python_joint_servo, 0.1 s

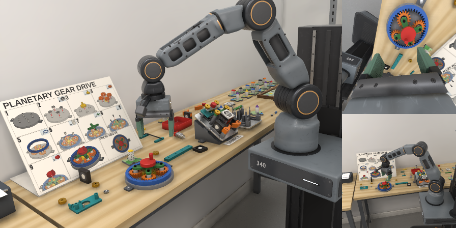R joints 26 23 96 0 62 109, 479 -208 148, 0 0 -100, 70 -71 0, 80. Torso joints 475. Base. Camera 1013 544 482, -59 -75 -29, -77 63 -7
arm.servo_j([0.460, 0.398, 1.667, -0.003, 1.076, 1.907])
arm.gripper.move(0.080)
torso.move(0.475)
base.move(0.000, 0.000, 0.000)

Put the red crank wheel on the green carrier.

finish()
